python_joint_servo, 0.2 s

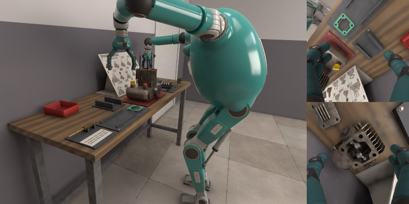R joints 72 72 -53 71 78 -78 -122, 580 -469 791, 9 -8 -99, -73 67 -12, 122, tips 0 -70 146, 12 69 147, -12 69 147. L joints 101 79 -74 114 97 -85 -88, 463 249 913, 0 0 -100, 82 58 0, 103, tips 0 61 146, 12 -60 147, -12 -60 147. Torso joints 419. Base. Camera 39 1105 1063, 26 -91 -33, -96 -29 4
right.servo_j([1.252, 1.262, -0.921, 1.238, 1.368, -1.365, -2.132])
right.gripper.move(0.122)
right.move_thumb(0.000, -0.070, 0.146)
right.move_index(0.012, 0.069, 0.147)
right.move_middle(-0.012, 0.069, 0.147)
left.servo_j([1.760, 1.386, -1.289, 1.985, 1.696, -1.478, -1.528])
left.gripper.move(0.103)
left.move_thumb(0.000, 0.061, 0.146)
left.move_index(0.012, -0.060, 0.147)
left.move_middle(-0.012, -0.060, 0.147)
torso.move(0.419)
base.move(0.000, 0.000, 0.000)

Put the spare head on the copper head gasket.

right.servo_j([1.249, 1.265, -0.922, 1.252, 1.360, -1.361, -2.125])
right.gripper.move(0.121)
right.move_index(0.012, 0.068, 0.147)
left.move_middle(-0.012, -0.059, 0.147)
